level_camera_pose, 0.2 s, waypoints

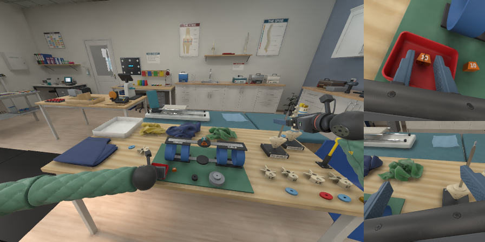R 500 222 524, -5 29 95, 98 -17 10, 110. L -130 502 490, 4 62 79, 100 0 -4, 32. Base. Camera 537, 0 41 91, 100 0 0
R625555381495529595598483510110 L468625372504562579600500496032 B500500500

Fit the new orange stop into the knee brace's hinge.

R625555381495529595598484510110 L467624372504562579600499496038
